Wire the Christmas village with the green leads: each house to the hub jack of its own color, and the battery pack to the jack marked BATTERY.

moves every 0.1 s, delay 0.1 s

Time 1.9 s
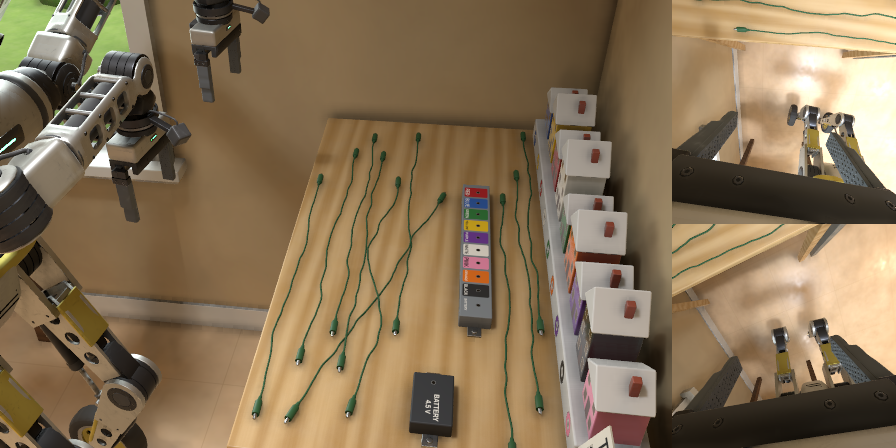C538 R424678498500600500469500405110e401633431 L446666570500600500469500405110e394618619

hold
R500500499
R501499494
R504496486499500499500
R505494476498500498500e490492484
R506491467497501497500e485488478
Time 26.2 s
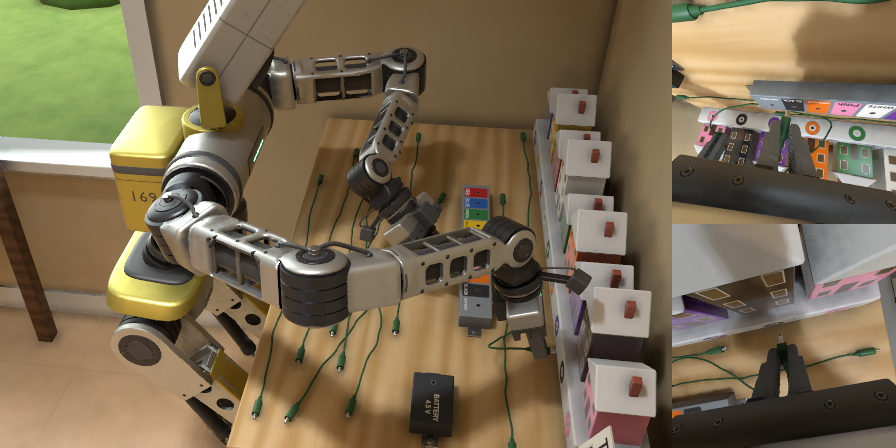C538 R576718450534594495485500401011e492658422 L550719500567564463548500588011e532670589

hold
hold
hold
hold
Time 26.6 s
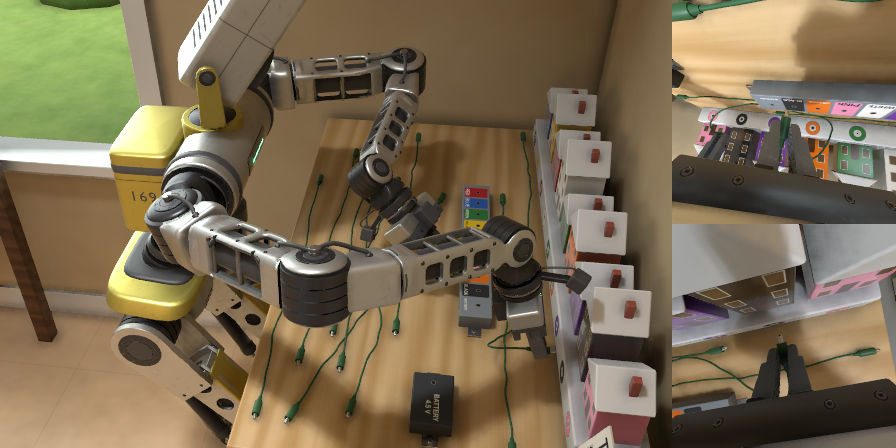C538 R576718450534594495485500401011e492658422 L550719500567564463548500588011e532670589

R500506501 L505500500
R501513502 L511501499
R502522504 L518503497
R503527505 L522505496
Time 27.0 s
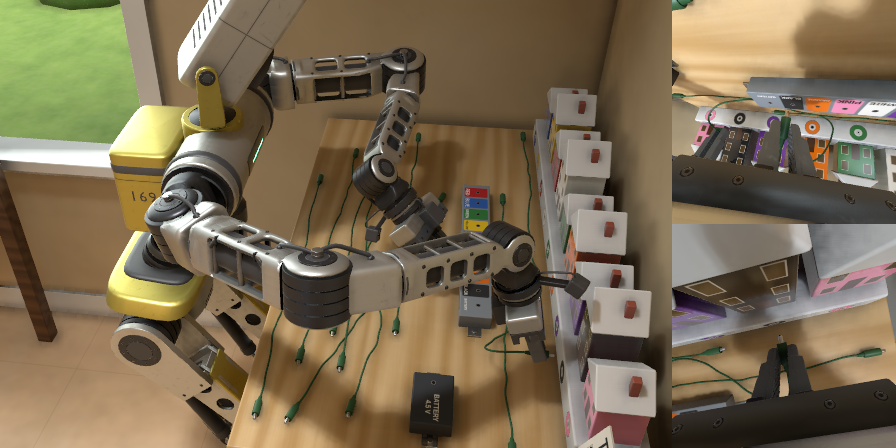C538 R576723450534594495485500401011e493660423 L554720500567564463548500588011e532670589

R506526504500500499500e508508506 L519509497
R508520503 L514511498
R507511502 L507509499
R506505500 L503508500
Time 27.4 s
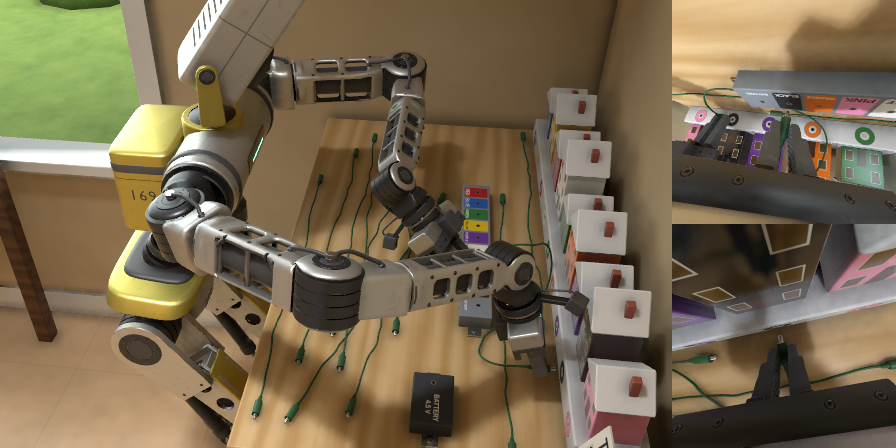C538 R579732452534594495485500401011e496664425 L561724498567564463548500587011e532673589

R506501499 L500507500
R508500499 L500508500
R510500499 L500512500
R511500499 L500516500
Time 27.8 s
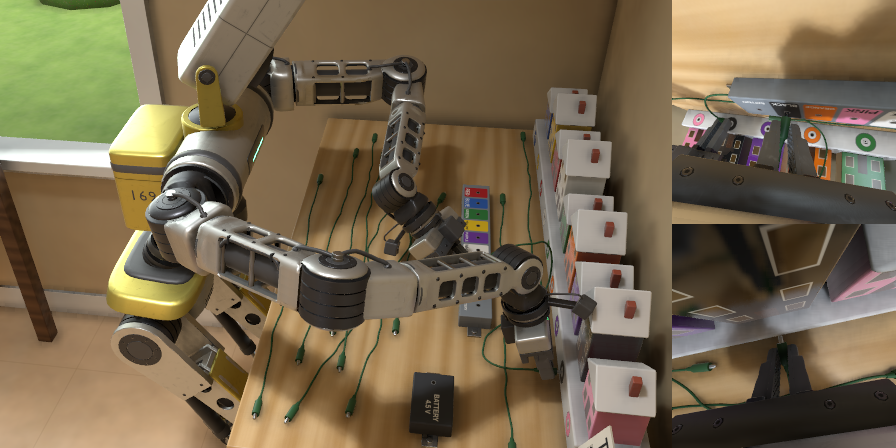C538 R582732451534594495485500401011e498665427 L561727498568563463548500588011e532675588

R513500498 L500519500
R514500498 L500520500
L500519500501500503500
L500517500e500503497
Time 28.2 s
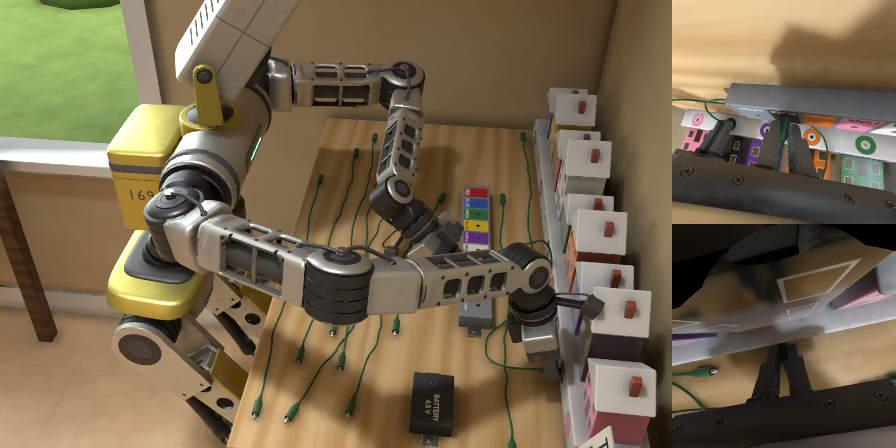C538 R583732451532594495485499401011e500666429 L561728498570561462548500588011e532678588

R506500499 L500510500e500498497
R503500499 L500503500e501494499
R502500499 L500502500
hold
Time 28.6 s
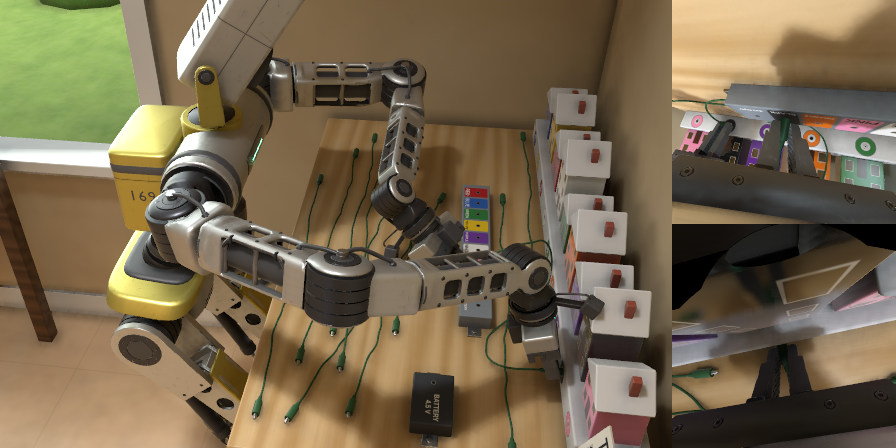C538 R583732451534594495485500401011e499666428 L561728498568563463548500588011e532676588

hold
R501500500 L500500500
R500500500500500499511 L500499500500500501511
R499500500
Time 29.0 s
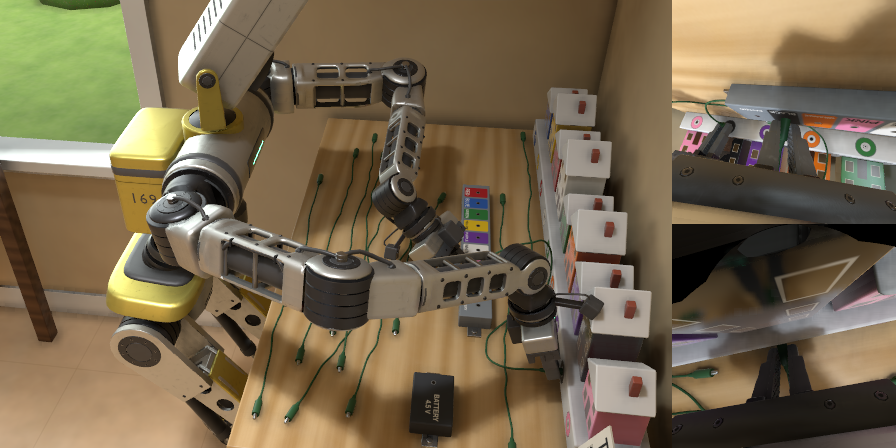C538 R583732451534594495485500401022e499666428 L561728498567564463548500588022e532676588

hold
hold
R500499499 L500499501
R499497500 L498498502
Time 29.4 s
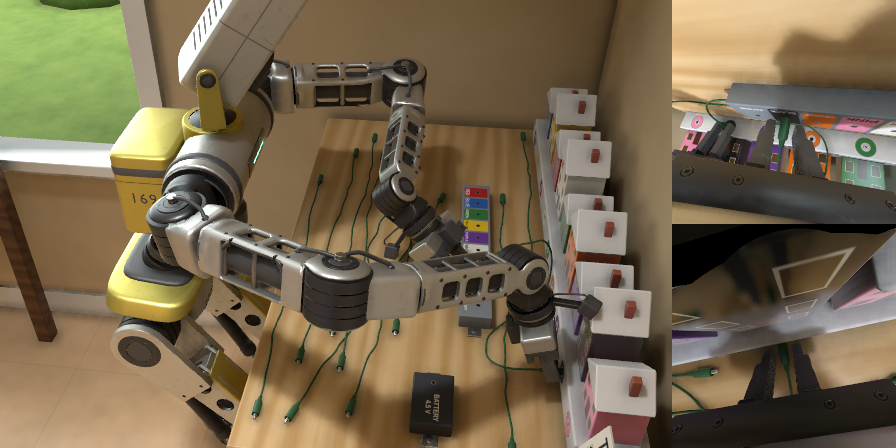C538 R583732451535594495485500401022e499666428 L561728498567564463548500588022e532675588

R497493500500501500500 L494495503501500500500
R495487500500504500500 L489490505503502501500
R492482500500509500500 L485484508507504503500
R489478498500516500500 L484477511512508506500
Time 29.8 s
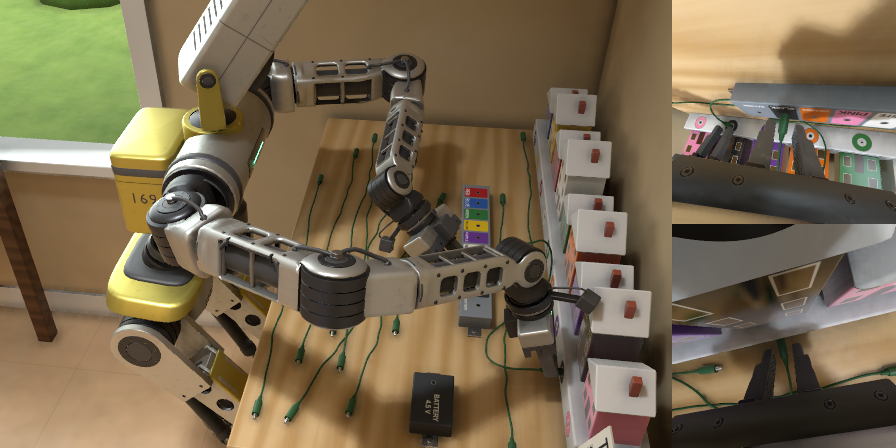C538 R581727451534594493479500402022e497663427 L557724501565567464551497586022e532671590

R486477495500522500503 L484473515517511509503
R484479491500526500500 L488474520519512511500
R483483487500527501500 L494479525520513511500
R483488483500528501500 L503488532521513511500
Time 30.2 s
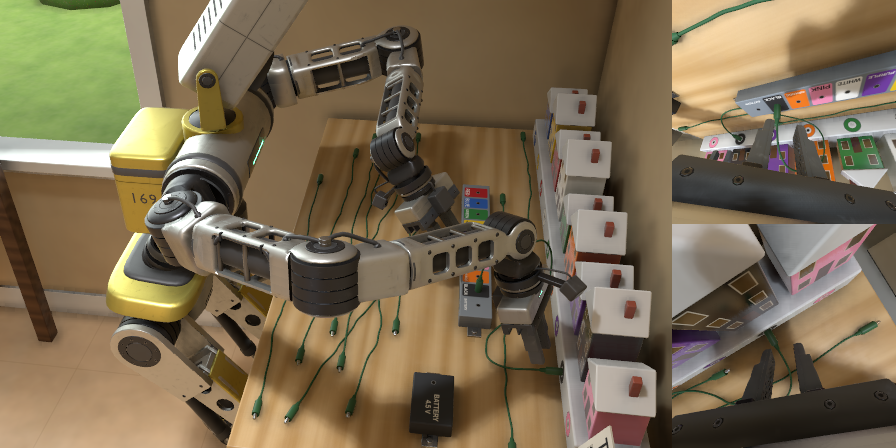C538 R574718448529594481446500416025e495657426 L552713509550583475566483573025e530658595

R484493481500528500500 L509496537521513511500
R485498478500528500500 L515502542521513511500
R485502476500528500500e496496497 L519505544521514511500
R487506474500528500500 L521507545521514511500
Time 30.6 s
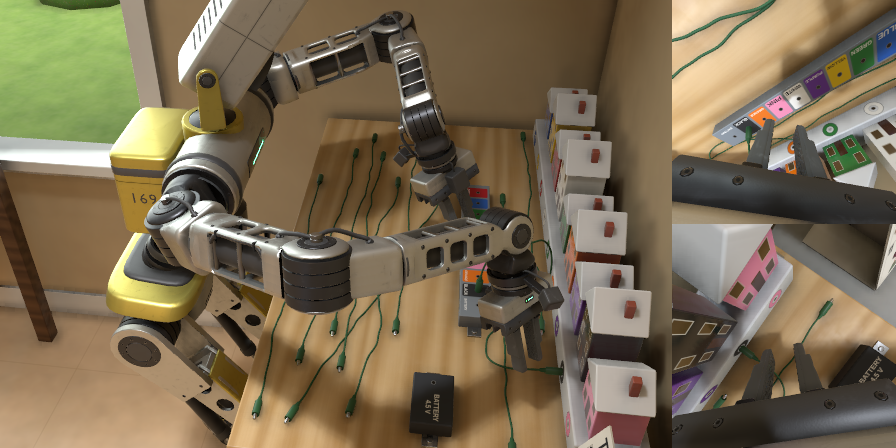C538 R567717439519594471417500445025e492655424 L558713526533594494582475552025e528656600

R488509473500527500500 L521507546521513511500
R489512472500527501500 L520507545521513511500
R491513473500527500500 L520507545521513511500
R494516474500527500500 L521507545521514511500
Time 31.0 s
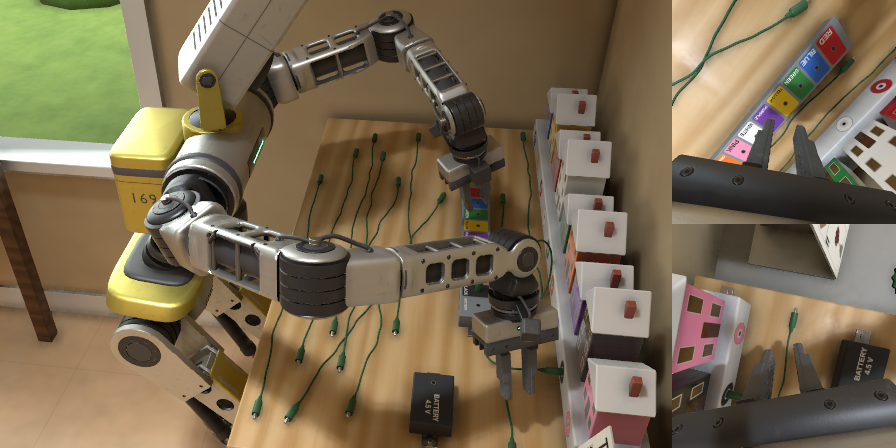C538 R563721427506594466402500482025e492657423 L567716545519596519593476528025e528656601

R496518476500526500500 L521507545521514510500e502500492
R498516482500520500500 L522509544521514510500e503501489
R500511488500514500500 L522509542520513510500
R501506495500507500500 L523514539520513510500
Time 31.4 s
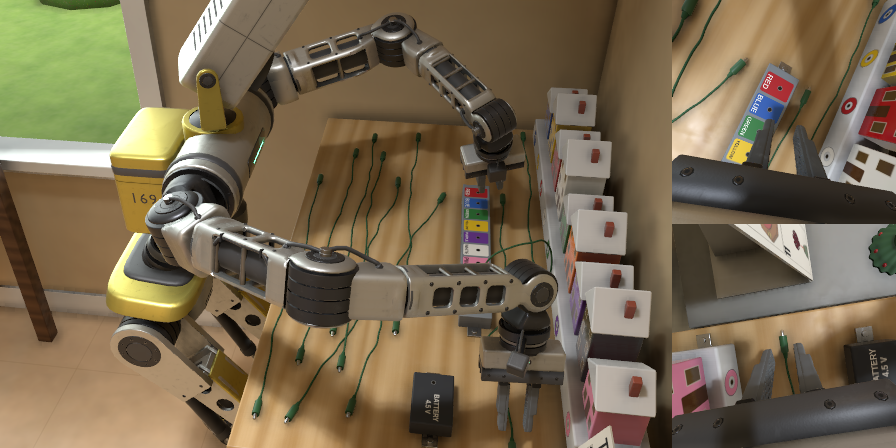C538 R561728419495594466401500513025e495661424 L577720564511589544599486502025e529658597

R500502499 L523517534519513510500
R500500500 L519517524516510508500
L514513514511507505500
L507508506505504502500
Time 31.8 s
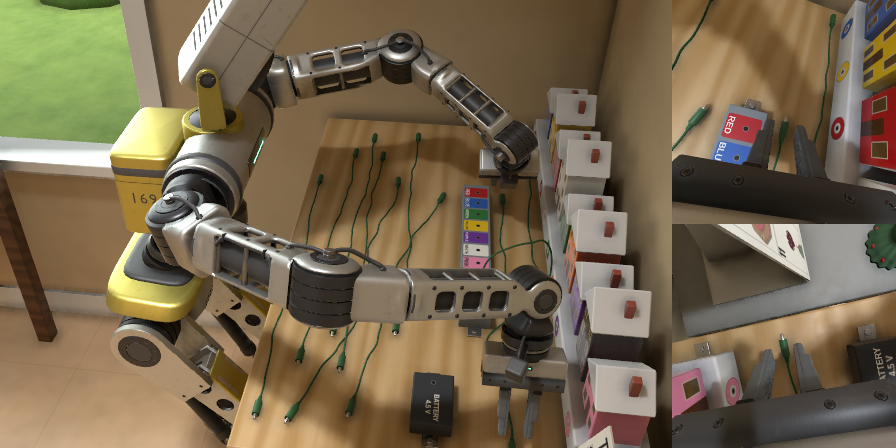C538 R561728419495594466401500515025e495661424 L586727575509577563599500485025e531664589

L502503502
hold
hold
R500506500 L500506499
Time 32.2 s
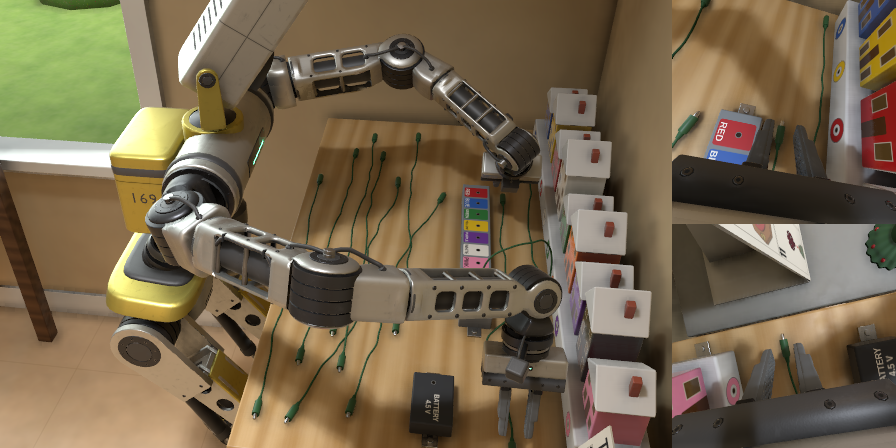C538 R561728419495594466401500515025e495661424 L586727575510577563599500485025e531664589

R500513500 L500513499
R500520499 L500520498
R501522499500501500500 L501523498
R501518500 L500519499
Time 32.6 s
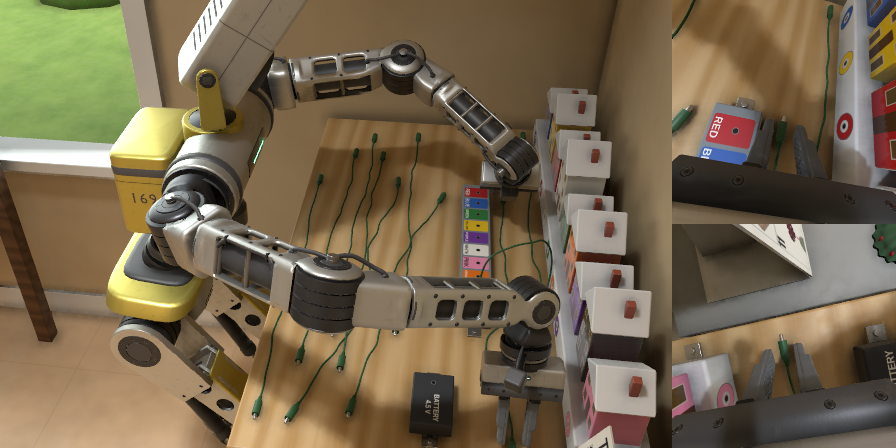C538 R562735419495594466401500515025e496665425 L586734575510577563599500485025e532668588

R500511500 L500512500500501500500
hold
R500502500500500500475 L500501500500500500475
hold
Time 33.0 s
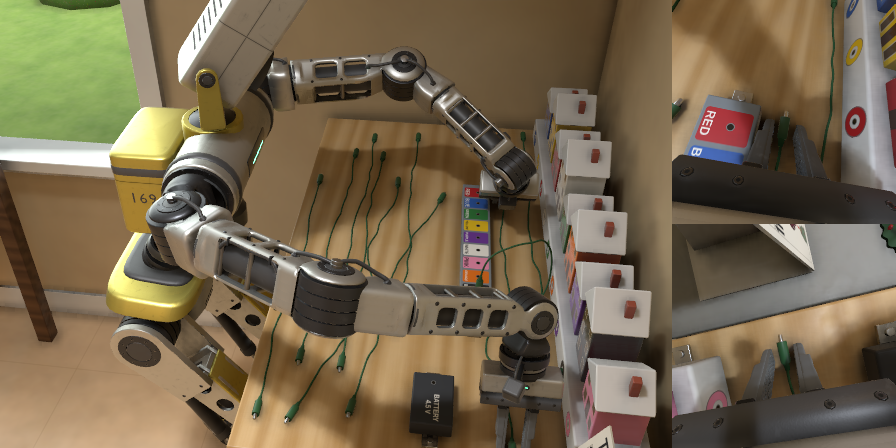C538 R562738419495594466401500516011e496666425 L586737575510577563599500485011e532670587

hold
hold
R499501500
R499499501 L499498499
R498495502 L498494498
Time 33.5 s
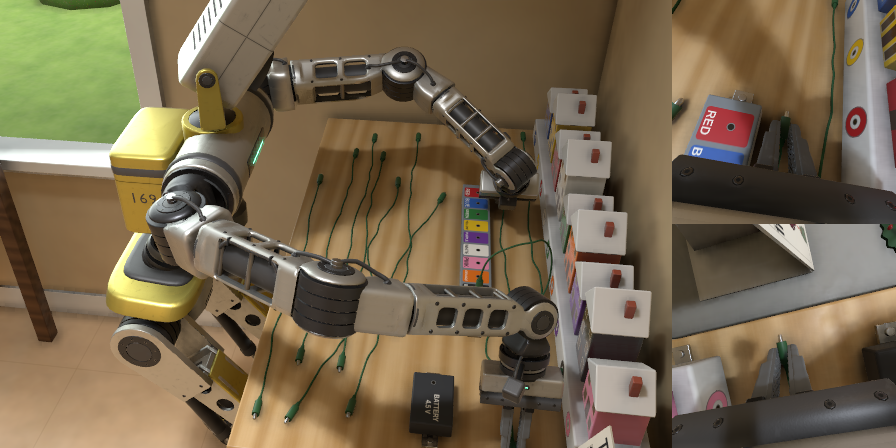C538 R561738419494594466401500516011e496666425 L586737574510577563599500484011e532670587

R498488504500496500500 L496487496497498498500
R497484505500492500500 L493480494493495496500
R497483504500487500500 L490476489487492494500
R498484503500482500500 L489476484483489492500
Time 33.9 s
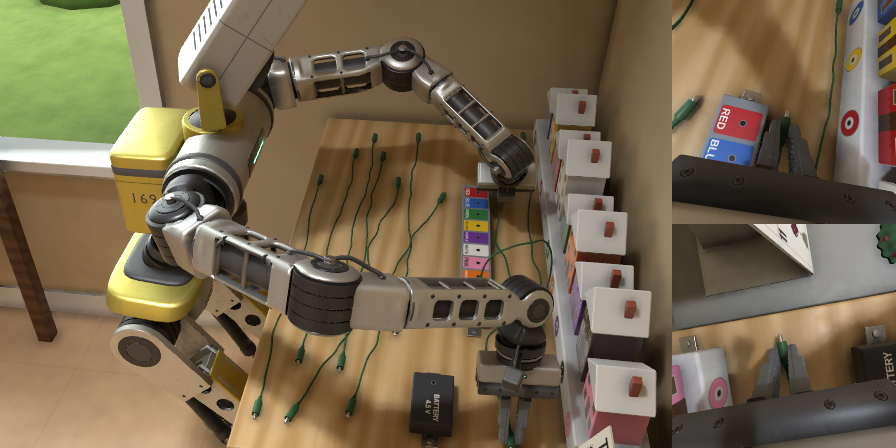C538 R560732421498594466400500504011e493663422 L583730572511582556599493491011e531664593

R498484503500479500500e488487491 L487477478480487490500
R499485503500478501500 L486479473480487490500
R500486502501478500500 L485481471480487490500
R502487501501478500500 L484484469480487490500
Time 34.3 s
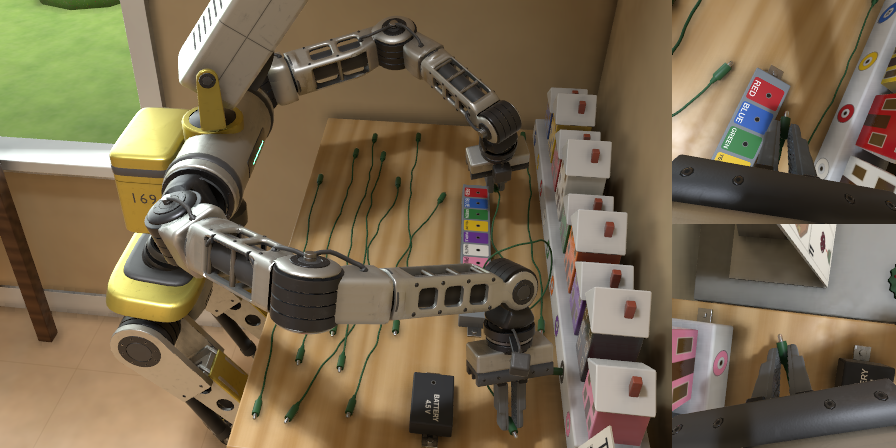C538 R560726422509594467404500473011e488658419 L577720561515594532597480514011e528658602

R503487500500479500500 L482487469479486489500
R503488501500479500500 L481490469479486489500
R503489502500478500500 L480493469479487490500e493497516
R503489501500478500500 L478495469480487490500
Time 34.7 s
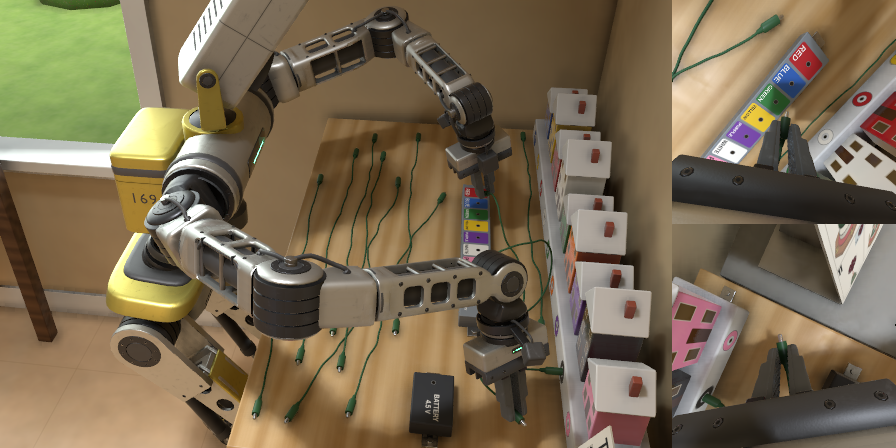C538 R561720422520594472420500440011e483657415 L567715546528596503587474543011e525657610

R504490501500478500500 L477496469479487490500
R506491501500478500500 L476498470479487489500
R507493502500479500500 L476500470480486490500
R509496501500479500500 L476500470480486490500
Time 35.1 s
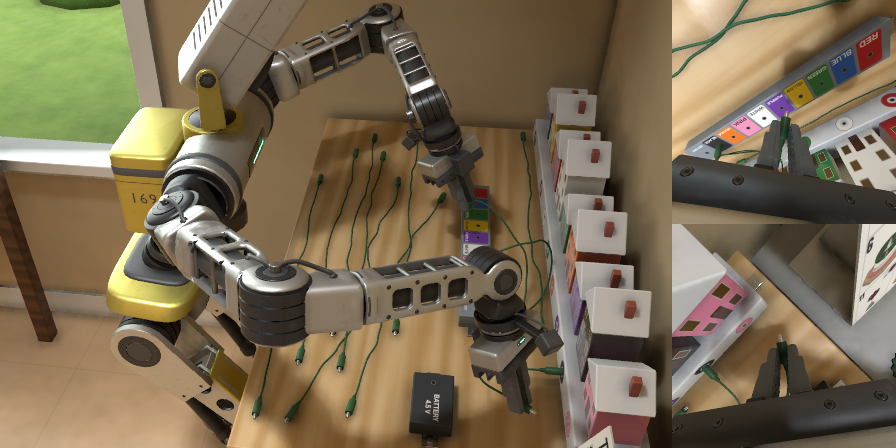C538 R564716423527594479439500420011e480657413 L558715535541590484574477563011e524658615

R511499502500478500500 L478501470479487490500
R513502503500478500500 L482502472479487489500
R513504503500478500500 L491506475480487490500
R513505503500480500500 L500510479481488491500
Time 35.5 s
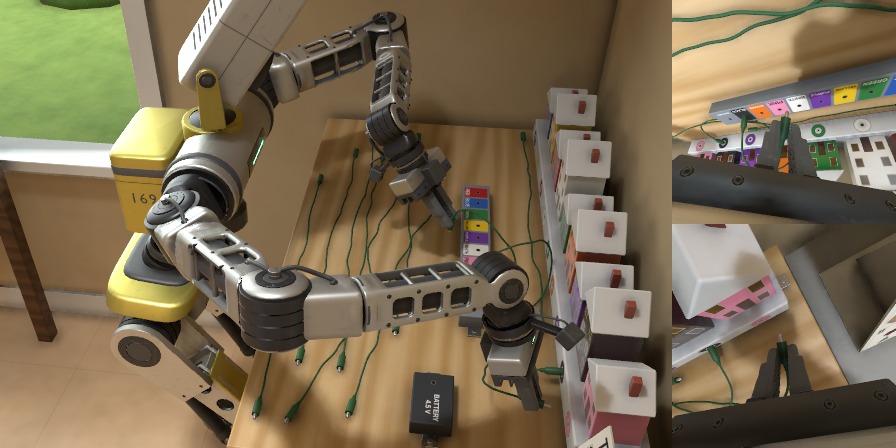C538 R569717424532594489468500405011e481660413 L550716524558575468558489581011e526664612

R511504502500484500500 L506511485484490492500
R507502502500489500500 L509509491489493494500e504516494
R503501500500494500500 L506505496494496497500
L503501499498499499500
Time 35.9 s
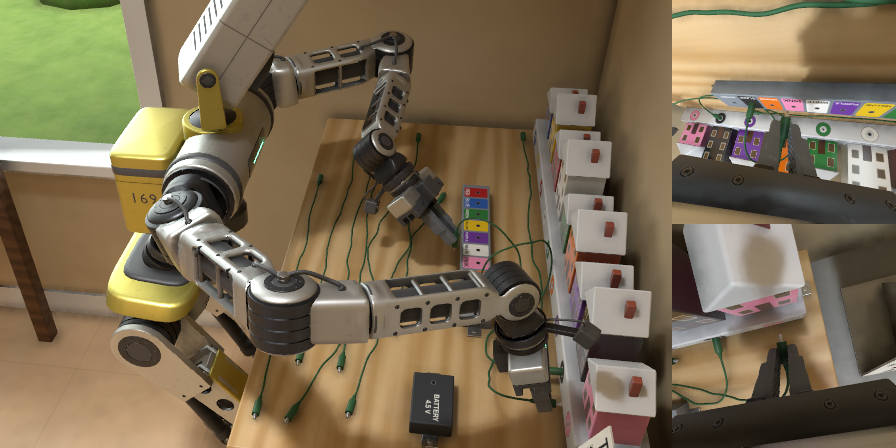C538 R572718424533594495485500401011e483661414 L553719519567564463548500588011e528671609

hold
hold
R500506501 L505501499
R501513503 L511501499
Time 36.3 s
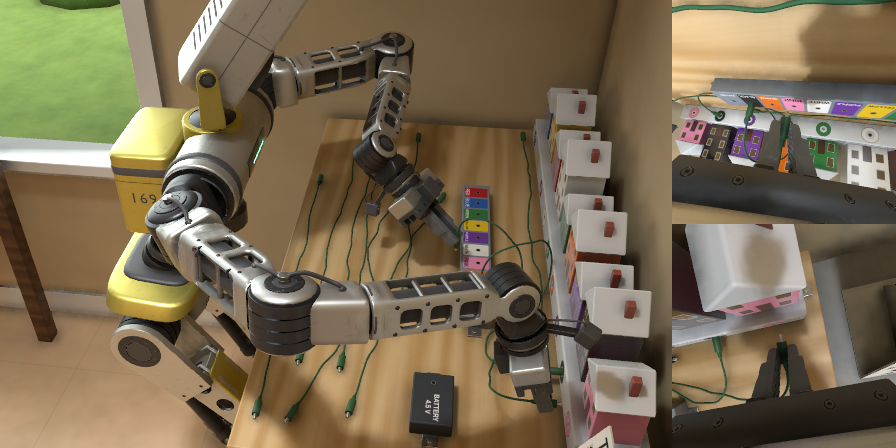C538 R572719424534594495485500401011e483662414 L554719519567564463548500588011e528671609

R502522505e503504502 L518503498
R503527506 L522505497
R505526505 L519510497
R506521503 L514512498
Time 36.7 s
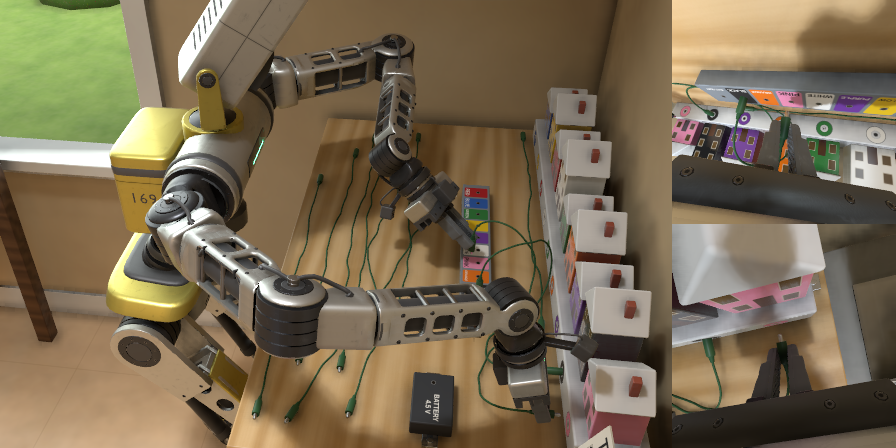C538 R573729426533594495485500401011e486664415 L562722518567564463548500588011e528673609

R506512502 L508510499
R506505501 L503507499
R507500500 L500506500
R508500499 L500508500e501501498
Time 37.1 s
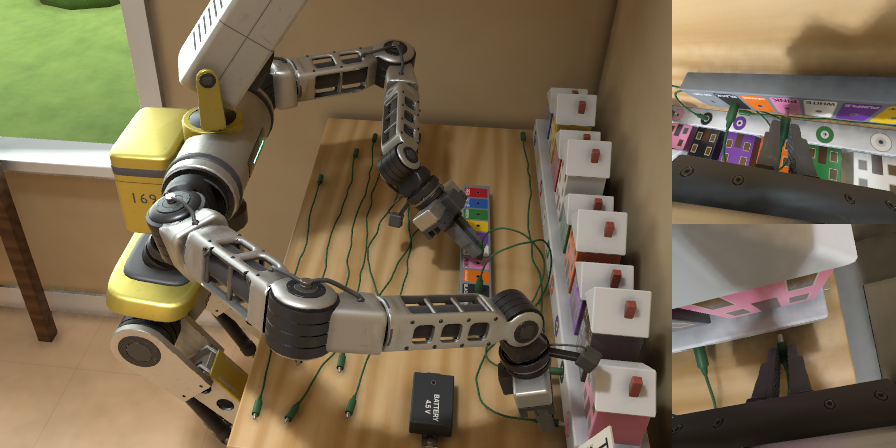C538 R576732427533594495485500401011e488666417 L564725517567564463548500588011e528675608

R509500499 L500512500
R511500499 L499517500
R513500499 L500522500
R513500499 L500519500
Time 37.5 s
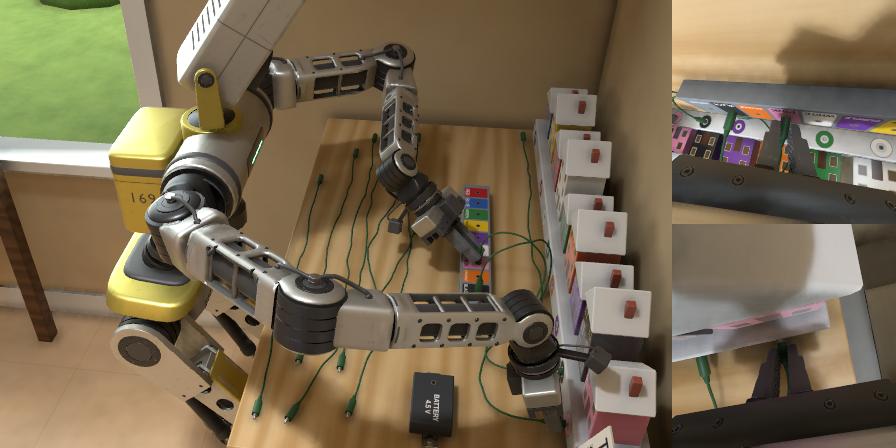C538 R579732426532595495485500401011e492667420 L564728517569562462548500588011e528677608

R511500499 L500519500
R509500499 L500518500
R506500499 L500511500
R503500500 L500504500
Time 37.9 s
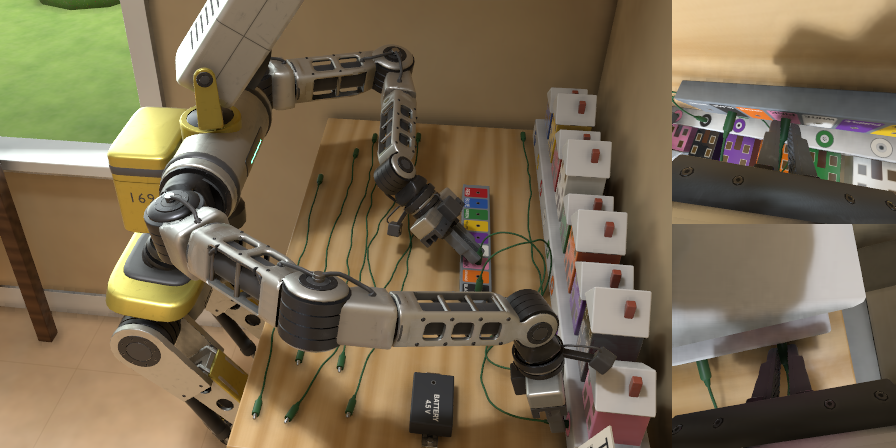C538 R579732426532595495485500401011e492667420 L564728517570561462548500588011e528678608

R502500500 L500503500
hold
hold
R501500500 L500501500
R500500500500500499511 L500499500501500501511
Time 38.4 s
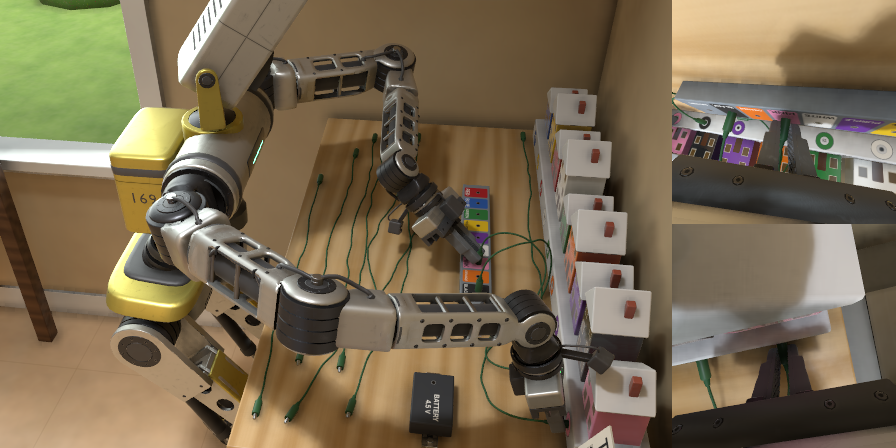C538 R579732426533594495485500401011e491667419 L564728517568563463548500588011e528677608

hold
hold
hold
R499499500
R498497501 L498498502
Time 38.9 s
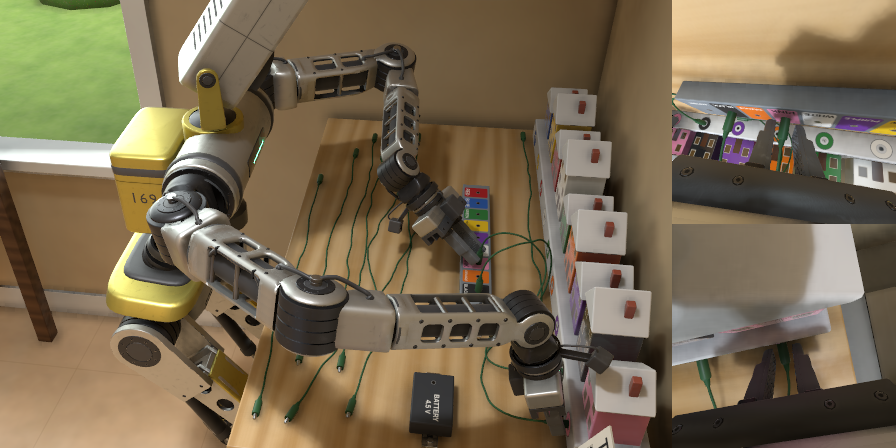C538 R579732426534594495485500401022e490667419 L564728517567564463548500588022e528676608

R497492501 L494494503
R495484501501504499500 L489488506502501500500
R492475500502509498500 L485483509505503501500e497480506
R489462501503516496500 L482475514509505502500
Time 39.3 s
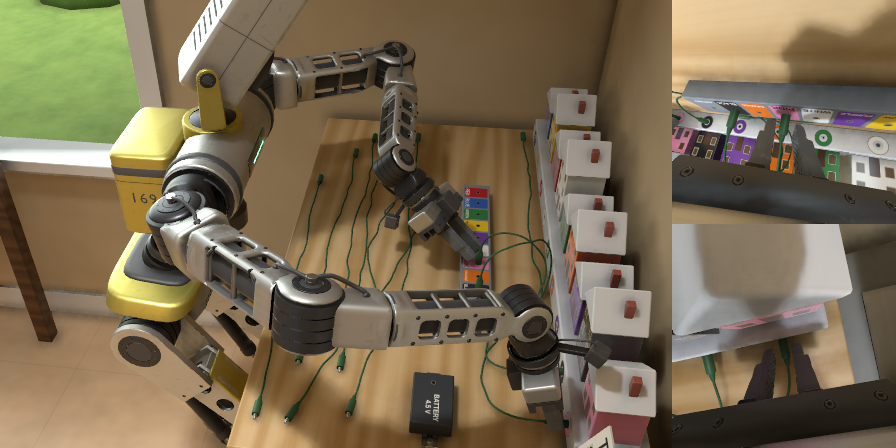C538 R577727427534594494481501402022e488664417 L560725519567565464549498587022e528672610

R488451504504522495478 L482470520512507502478
R490448509505525494500 L489473529514508503500
R494451516505526493500 L498480538515509503500
R500464528505527494500e504478513 L508490547515509503500
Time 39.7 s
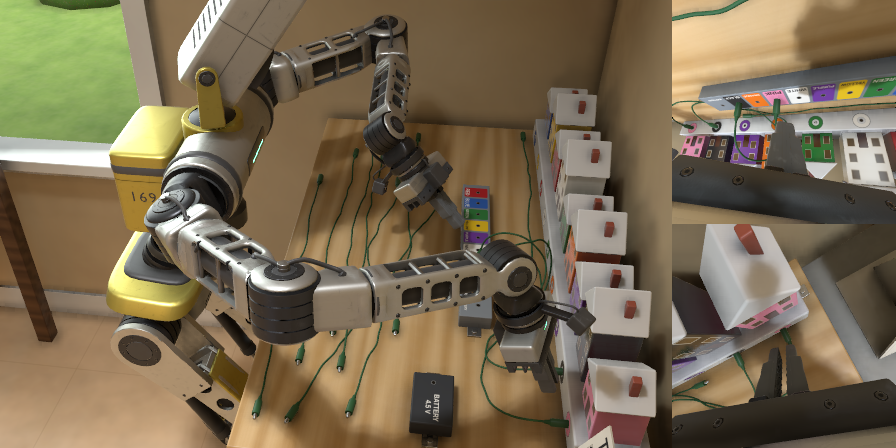C538 R573707429539591488452509413000e482655415 L555713529561573469558485580000e522661619

R506477541505527494500e515479522 L516499553515509503500e472493536
R511490551505527494500e524484530 L521503557514509503500e472498534
R513500556506527493500e529489535 L523504558515509503500e474501530
R509514555506527493500 L523506558515509503500e477504524
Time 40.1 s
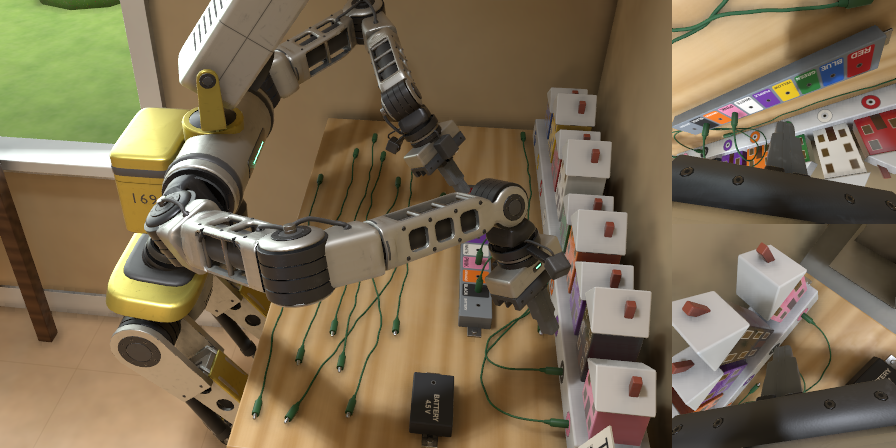C538 R577699450541588477421523443000e492647427 L564713555554581479570470565000e511659634

R503525549505527493500 L523507558515509503500e480505520
R497536542506527493500 L522506558515509502500e482506517
R494544537506527493500 L522506558516509502500e485504513
R498548532506527493500 L522506558516510502500e489505509
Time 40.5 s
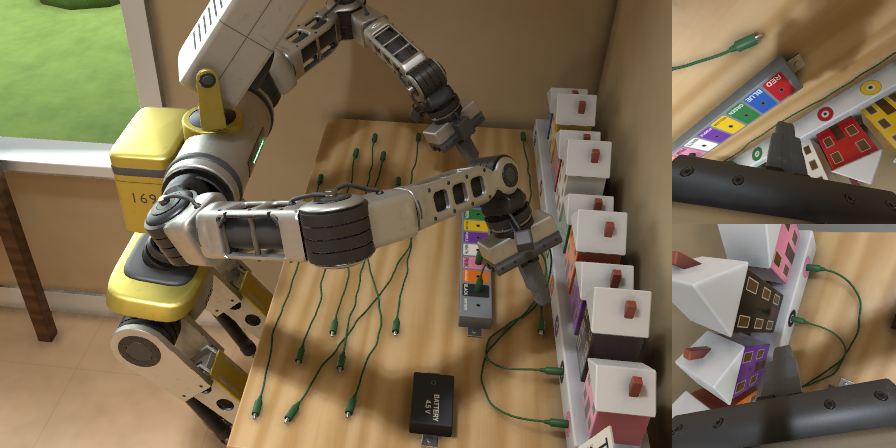C538 R577713469539586468408534480000e503650440 L574715579549586491579460547000e503662642

R506545530505525493500 L522505558516510503500e491503507
R511534524504520495500 L522506559515509503500e494503505
R511523517503514497500 L523505558515509502500e496501503
R507510508502507498500 L522505558515509502500
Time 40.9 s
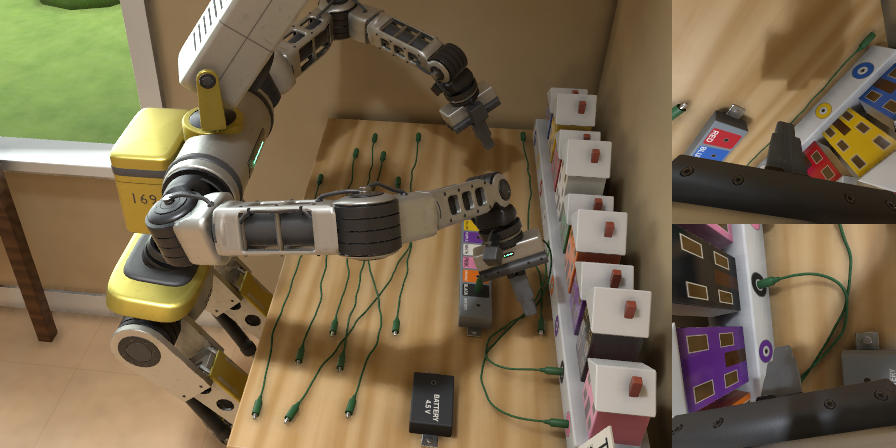C538 R581728479535585461409541509000e511659454 L584718604546589504585455526000e500663644

R503504503 L522505557515509502500
L523507556516509503500
L526509554516509503500
L530514547515509502500
